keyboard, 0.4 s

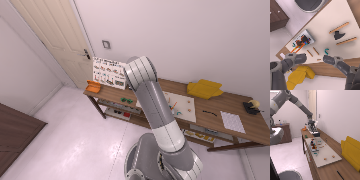R 132 695 511, 49 85 -20, -43 43 79, 40, tips 0 -33 158, 30 125 157, 0 30 160, -30 125 157. Base. Camera 869, 0 80 61, 100 0 0

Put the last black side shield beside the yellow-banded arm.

> a10 f26 w12 i16 e29 j5 x1
